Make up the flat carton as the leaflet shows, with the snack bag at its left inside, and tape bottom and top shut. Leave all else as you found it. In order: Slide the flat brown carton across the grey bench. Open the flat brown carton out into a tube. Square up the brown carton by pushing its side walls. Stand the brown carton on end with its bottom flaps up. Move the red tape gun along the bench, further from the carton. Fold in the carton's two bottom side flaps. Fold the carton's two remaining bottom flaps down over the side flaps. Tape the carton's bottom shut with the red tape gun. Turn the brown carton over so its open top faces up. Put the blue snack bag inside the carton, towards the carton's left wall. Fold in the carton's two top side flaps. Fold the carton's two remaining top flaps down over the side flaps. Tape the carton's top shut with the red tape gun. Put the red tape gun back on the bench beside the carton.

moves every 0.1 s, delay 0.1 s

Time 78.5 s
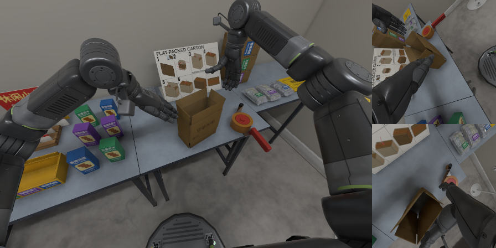C549 R529575372446574461560567544096t515464606i521630607m504631608r488631604l469625583e582543315 L469584324472596499417475450028t556396574i526359600m504347602r482355597l461377585e396565291 E494546

hold
hold
R500498498
hold
R500498498
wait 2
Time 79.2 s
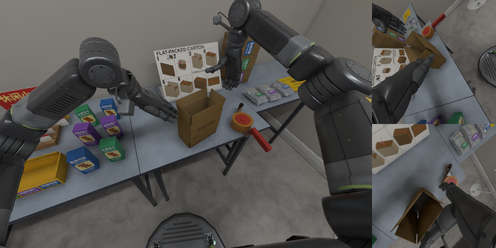C549 R529575372446574461560567544096t515464606i521630607m504631608r488631604l469625583e582543315 L469584324472596499417475450028t556396574i526359600m504347602r482355597l461377585e396565291 E494546

R494505494t500505505i500492506m500494505r500494505l501496505 L507506503
R488512490t500511509i500486510m500488509r500489509l502491510 L513512507
R484514488t500511509i500486511m500488510r500488510 L517514510
R484511488501500499500t500509507i500495504m500493506r500490508l502492508 L516510511500499500500
R483507487502500497500t500506504i500496503m500495504r500495504l501497503 L516506510
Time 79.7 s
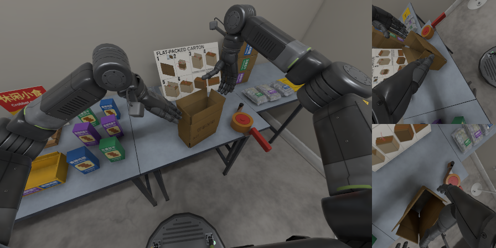C549 R525579368446575461560567544096t515474615i521617618m504619618r488620614l471617593e583546315 L474588327472596499417475450028t556396574i526359600m504347602r482355597l461377585e401568294 E494546

R483505486503500496500t500500501i500496501m500499500r500494504l500494505 L516503509
R483505486503499496500t500496496i500495502m500498499l500495504 L514504509
R483508487503499496500t500496497i500492503m500495501r500495503l500495504 L514507509
R484512489503500496500t500502500i500494503m500494503r500501499l500502498 L512510508m500497497
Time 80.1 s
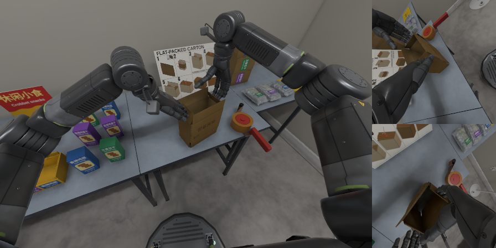C549 R519582364451579464564561547096t515475616i521616618m504618618r488614618l472610598e582547316 L480591332472596498417475449027t556396574i526359600m505349604r482355597l461377585e406568297 E494546

R486515490503500496500t500505502e495502502 L510512507m500496496
R489517491502500496500t500506502i500497501 L507514505m500496495
R492518493502500496500t500506503i500498501m500495502 L505516503
R495518496502500497500t500506503i500498501 L502516501m500498497
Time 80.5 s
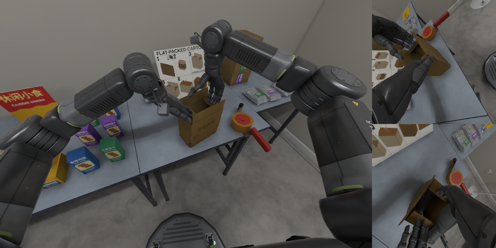C549 R514588361456584468568554549096t515480617i521610621m504614620r488615617l472610598e580548316 L484596335473596499417476449029t556396574i526359600m505346601r482355597l461377585e409571298 E494546

R497515497502500498500t500496499i500505498m500502499 L500513499m500499499
R499508498t500496499 L500508499
R500502499501500499500m500504499 Li501498497m500502502
R501498500m499503499 L499499498i502498497m500502502
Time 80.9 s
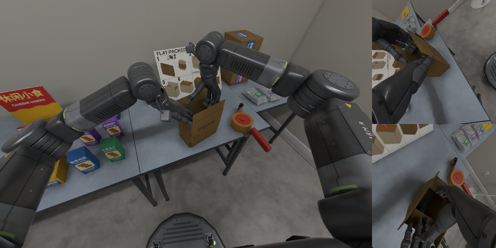C549 R513594360459586470569551551096t515479618i521613619m504614620r488616617l472610598e580550317 L484600335473596499417477449030t556396574i526358599m504345599r482355597l461377585e409573297 E494546

R501494500501500499500 L497494496499499500500i502498497
R501480501503500496500m499503500 L493477490496495497500i502498496
R500466503506500492500e489472501 L488461484493491493500i501499496m500501502
R498470502508500489500m500503500e487467500 L483459484491490490500i500499498
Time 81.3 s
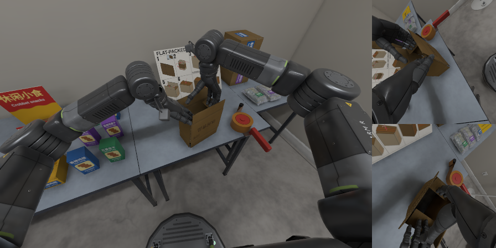C549 R513589361462588472571547552096t515479618i521614619m504616620r488616617l472610598e577545316 L483595332477597495419477447029t556396574i527358599m504346601r482355597l461377585e406571296 E494546

R498484500509500488500m501500500e488470499 L479469487491490488500i500499499
R498499499509500488500m500498500e488479500 L478483492490491486500i499500500
R498504499509500488500m500498500 L477492496490492486500
R498507498509500487500e485486500 L477498498490492486500
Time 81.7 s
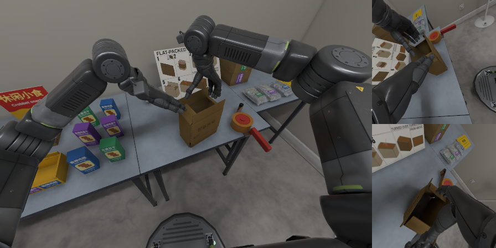C548 R514585362478596484577528557096t515479618i521614619m504616620r488616617l472610598e573536317 L476585328496598480423484439030t556396574i527357597m504347602r482355597l461377585e398572290 E494546

R498508498509500487500e484484499 L477499497490491485500
R498507498510500487500e481486500 L477498496490491485500
R498507497509500488500e481489500 L478498496491492486500
R499503498506500493500 L486498498494495491500
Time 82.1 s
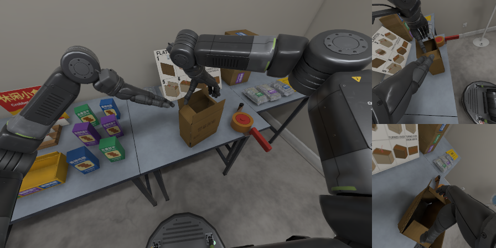C549 R514588362495600497580506559096t515479618i521614619m504616620r488616617l472610598e566530316 L467584326519593468428491431029t556396574i526357597m504347602r482355597l461377585e389577281 E494546

R501502499502500497500
R502499500 L502498500
hold
hold
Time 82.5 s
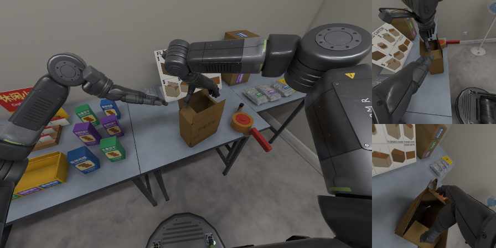C549 R514589362500600500581500559096t515479618i521614619m504616620r488616617l472610598e565529316 L465583326525590465430492429029t556396574i526357597m504347602r482355597l461377585e388578279 E494546

hold
R502513500 L502500504496497495500
R504526501500501500500 L505501510491494490500
R505533501 L506501514487492487500
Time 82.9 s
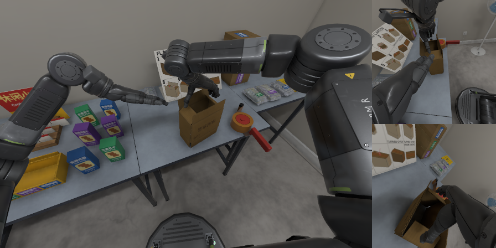C549 R514592362500600500581500559096t515479618i521614619m504616620r488616617l472610598e565532317 L466583327530588463431493428029t556396574i526357597m504347602r482355597l461377585e389580280 E494546

R503529501 L507501515487492487500
R501528499 L506501514488492488500
R501529498e497513503 L506502513488492488500
R501525498m501498501 L506501514488492487500
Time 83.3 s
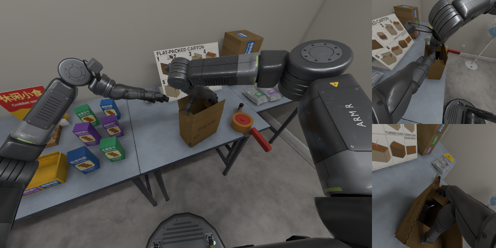C548 R515602363500600500581500558096t515478618i521615619m504616619r488616617l472610598e565537319 L469584333549574453438491422029t556396574i526357597m504347602r482355597l461377585e392584280 E494546

R500516499 L506502514488492487500
R500505499t500499499 L507501513488492487500e506508500
L507501512488492488500
L507501512488493488500
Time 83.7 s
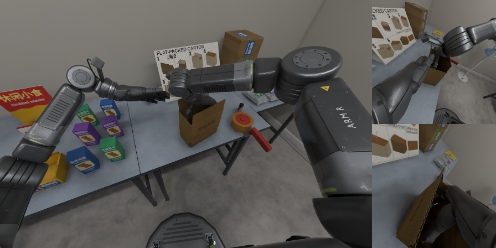C549 R515608363500600500581500558096t515480618i521615619m504614620r488615617l472610598e564539319 L472584338566554448445488417029t556396574i526357597m504347602r482355597l461377585e394588279 E494546

Rt502497499r499501499 L510503513488493488500
Rt502497499m499501500 L517505514489493489500
Rt501497499 L526508515491493490500
Rr500502500 L537512517492494491500
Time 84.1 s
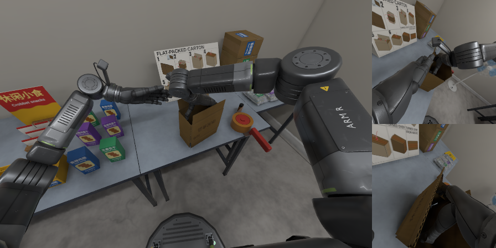C549 R515608363500600500581500558096t516480618i521614619m504614620r487615616l472610598e564539319 L477585344578534448451483415029t556396574i526357597m504347602r482355597l461377585e400594281 E494546

R501498499m499502500 L544514519493495492500
R501495499t501497498 L549515520493495493500
R501489499t501496498 L549516519493495494500
R501479499t499497498m500502500r500501499 L544514516494496494500
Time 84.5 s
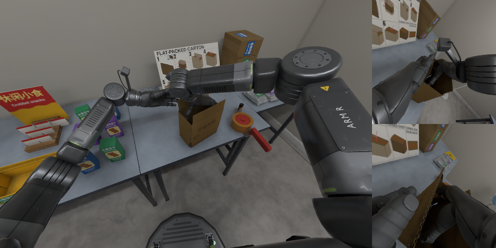C549 R515607363500600500581500558096t516480618i521614619m504615621r487616617l472610598e564538318 L494590352585519451455479413029t556396574i526357597m504347602r482355597l461377585e414599286 E494546

R500469499t500497499 L536511513495497495500
R500463498t499500501i500499501m501500500 L521506507
R501459497t499505502i500497501m500498500r500499500
R503454494t499500500i501500500m500499499e505469490 L500499500
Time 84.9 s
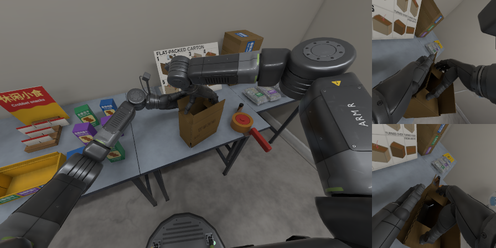C549 R515595362500600500581500558096t516478618i521614619m504615621r487617616l472611598e566532317 L507594357587512452456477413029t556396574i526357597m504347602r482355597l461377585e422600288 E494546

R505451493t500500499e503462487 L499498499500499500500
R504465494t500498499i500502499e502473490
Re501491496
hold
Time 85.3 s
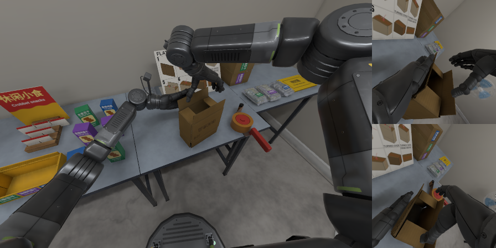C548 R516580360500600500581500558096t515479617i521614619m504615620r487616616l472611598e567521314 L507594358588512453457477413029t556396574i526357597m504347602r482355597l461377585e422600289 E494546

Rt501500500
Rt500500501
R502498496502494500500t500504503i500495503m500496503r500496503l500490506 L500499498
R506497492505484500500t499510506i500490506m500490506r500490505l500486509 L501499497
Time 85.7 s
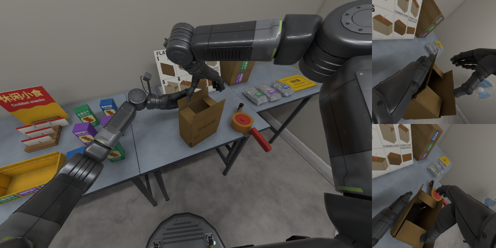C549 R516580360500600500581500559096t516479618i521614619m504615620r487615616l472610598e568521313 L507594357588512453457477413029t556396574i526357597m504347602r482355597l461377585e422600288 E494546

R510497488508476499500t500512506i500489506m500489505r500489505l500488507 L502500497
R511497487509473499500t500513504i500488504m500488503r500489503l500492504 L503500497
R511497487509473500500t500512502i500488502m500489501r500490501l500491503 L502500497
R511497487509473500500i500489500m500488500r500488500l500490503e541500483 L502500497
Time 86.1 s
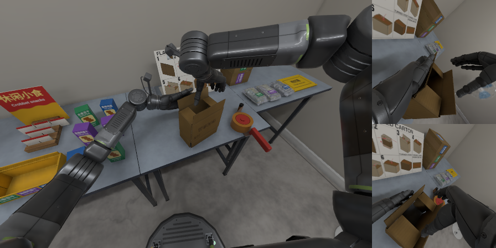C549 R520579357499599511558492581093t515493624i521600626m504601626r487602622l472595607e582520309 L507595357588512453457477413029t556396574i526357597m504347602r482355597l461377585e422601288 E494546

R511497487509473499500i500490500m500489500r500489500l500490501e542502481
R511497486509473499500t500506500i500490500m500489500r500488500l500488500e542506479 L501499497501499500500
R511498487509473499500t500511500i500489500m500488500r500488500l500489500e544511477 L501499497
R511498487509473500500t500510500i500490500m500488500r500488500l500495500e543515474 L501500497
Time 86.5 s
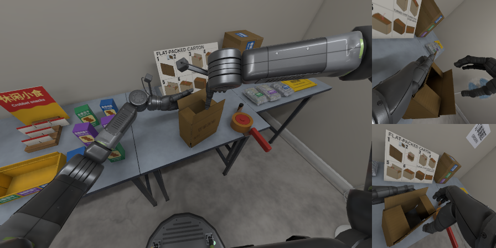C549 R524578352494597522523480595070t515502625i521586626m504587626r488587622l472579609e600522300 L508595356588512454457477412029t556396574i526357597m504347602r482355597l461377585e421601287 E494546

R511497487508474500500t500510500i500490500m500488500r500488500l500495500 L501500497
R511497487508474499500t500510500i500489500m500494500r500489500 L501500497
R511497488509473499500t500510500i500494500m500494500r500495500 L501500497
R511497488509473500500t500510500i500496500r500497500 L501500497
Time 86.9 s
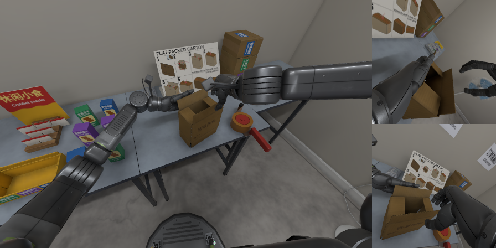C549 R528577348485594530487468594044t515515625i521573626m504574626r488573622l472573609e616530288 L508595356588512454458477412029t556396574i526357597m504347602r482355597l461377585e421602287 E494546

R512498488509473500500t500506499i500494499m500495499 L501500497
R511498488509473499500t500501500i500499500m500498500 L501499497
R510500489508474499500t500503499i500499499m500499499e523516464 L501499497
R508502491507477500500t500502500i500502500m500501500e515512472 L500500497500499500500
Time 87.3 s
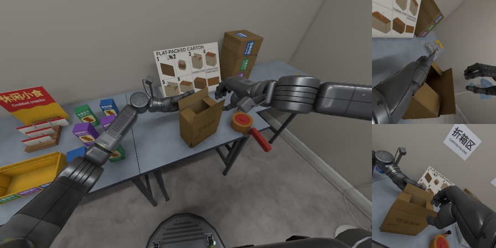C549 R533577344474591534454458578033t515521624i521569625m504570625r488571622l472573609e628539273 L509596355588512454458477412029t556396574i526357597m504347602r482355597l461377585e421602287 E494546

R505508496506482500500t500502500e509509483 L500500497t499500500
R501516501504489500500e503508496 L501500497
R498524504502495500500e498504505 L502498497
R497528506e497506510 L501499496e498499500
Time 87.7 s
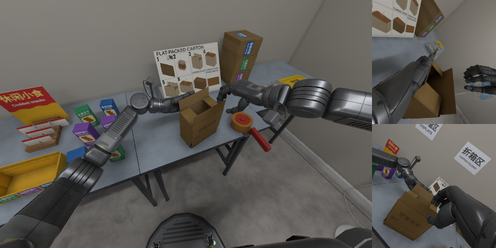C548 R534582343467588533439453563032t515523624i521570625m504570625r488571622l472573609e630542270 L509596354588513455458477412029t555396574i526357597m504347602r482355597l461377585e421603287 E494546

R495524508 L500499496e497499500
R492517510 L500498497
R490511512 Lt499500500
R489505514 Lt499500500
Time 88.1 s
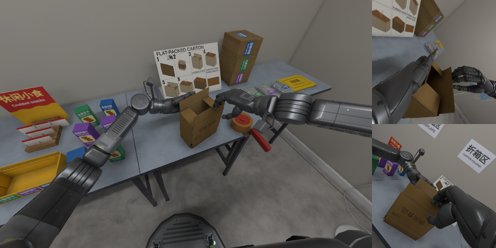C549 R532591347466588533438453563031t515524624i521570625m504570625r488571622l472573609e628544276 L510596353589512455459477412029t554396574i526357596m504347602r482355597l461377585e420603286 E494546

R489505515 Lm500499499
R489508516 Lt501500501
R491511514 Li501500501m500500499
R493515512m500504502 Lt500500501i501500501m500499499
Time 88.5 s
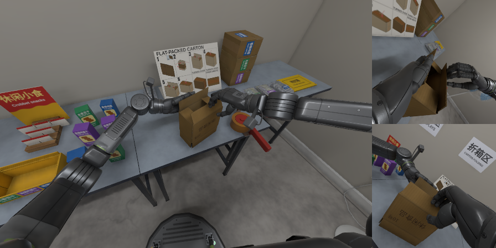C548 R528593353466588534438452563030t515524624i521568625m504568624r488571622l472573609e624545282 L510596354589512456459477412030t554395574i526356595m504345601r482355597l461377585e420603286 E494546

R496517510i501503501 Lt502501501i501501502m500500499
R498518507m500504502 Lm500502502
R500514504 Lt503501501i501501501r501501501
Rm499505502 Lt503502500
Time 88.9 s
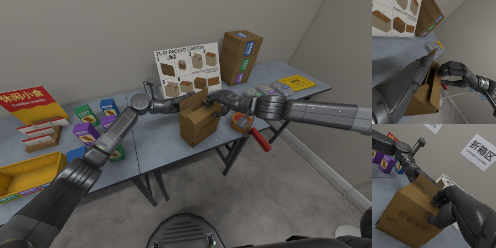C548 R527599356466588534438452563032t515523624i521571626m504570625r488571622l472573609e623549285 L510596354589512456459477412030t555396574i527355596m504346600r482355597l461377585e420603286 E494546

Ri499499500 Lt503502500m500501502
R500504500499500499500 Lt499500501i500502502m500502502r500500501
Lt494498501
Rm500502502 Lt495498501i500503503m500502502r500501501
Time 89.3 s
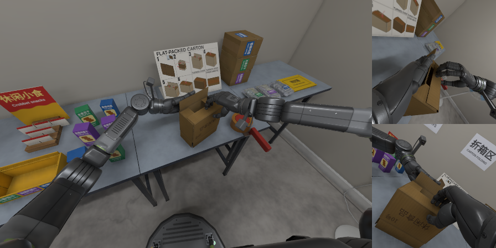C548 R527600357466588534438452562033t515523624i521571626m504571625r488571622l472573609e623549285 L510596354589512456459477412031t558397574i527356596m504346601r483354597l461377585e420603286 E494546

L501497498t499500500m500502503
L501490497t502501500r500502502
R500503500i501500499m500501502 L500480497500500499500r499500500
L499474497500499499500m501502502r500501500
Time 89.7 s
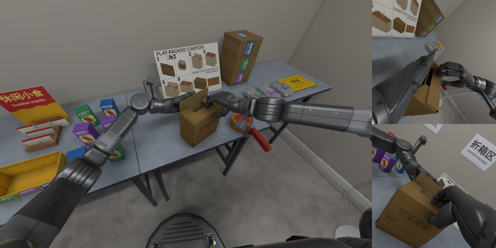C548 R527600357466588534438452562033t515523624i521570626m504571625r488571622l472573609e623549285 L510594354589512456460477412030t556396574i526356596m503346601r482355598l461377585e419602287 E494546

L499473497500499499500t499500500i501503504r501500500
Rm500501502 L500477496502500501500m502502502
Ri499500501 L501482495506500504500r500499500
L503493492512501509500i502503503
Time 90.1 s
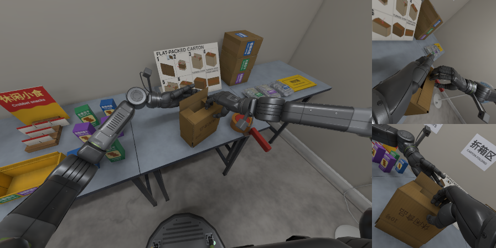C548 R527599357466588534438452562033t515523624i522570625m504571626r488571622l472573609e623549285 L510585353590514458462477410030t555396574i526357597m504347602r483355597l461377585e416599288 E494546

L504503489517503513500i501500500
Rm499500502 L504508487520504516500i500498498
L504510487521504516500m502504505
Rm499500501 L502512487521505516500m503505506
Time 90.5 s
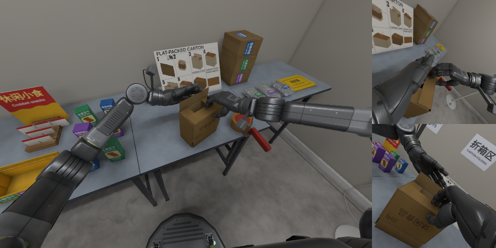C548 R527599357466588534438452562032t515523624i521570626m504571626r488571622l472573609e623549285 L511588350584539462463491408031t555396574i527357598m503344599r482355597l461377585e413595289 E494546

L499513487521506517500e489490501
L497514488521506517500e489490501
Rm500501501 L496514488520506517500m503507508e490491500
L493514487519507517500
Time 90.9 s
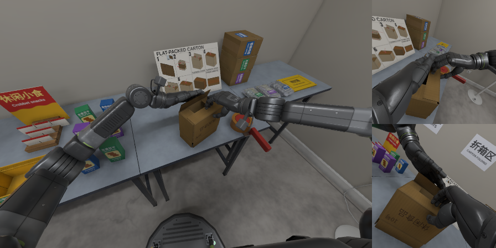C548 R527599357466588534438452562032t515523624i521570626m504570625r488571622l472573609e623549285 L510594346570567473457509410031t555396574i527357597m503343598r482355598l461377585e409592289 E494546

L488513487518509517500m503508509
L485514488516509518500m504509510
L484513489516509518500m504510511
L483513490515510519500m504510511
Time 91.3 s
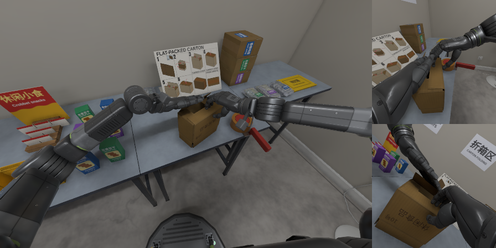C548 R527599357466588534438452562032t515523624i521570626m504570625r488571622l472573609e623549285 L504600343550586487446519418031t555396574i527357597m504343598r482355598l461377585e404588288 E494546

L482512491514510520500m503511512
L482510493514509521500m503511512
L484509494513508522500m503512512
Rt500501500 L486507496512507523500m502512512
